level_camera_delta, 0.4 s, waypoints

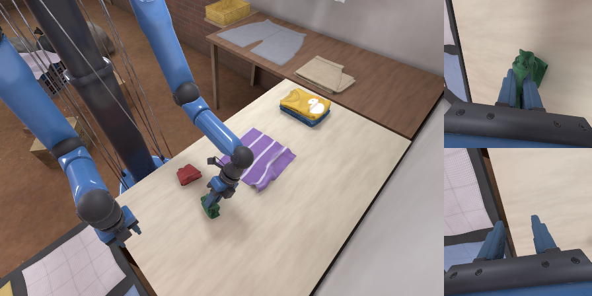R -301 703 213, 0 100 0, 72 0 69, 44. L -57 753 342, -49 81 -32, 68 59 43, 13. Base. Camera 1566, -1 78 62, 100 2 0

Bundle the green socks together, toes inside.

R500500500 L507515505485498524494 B500500500
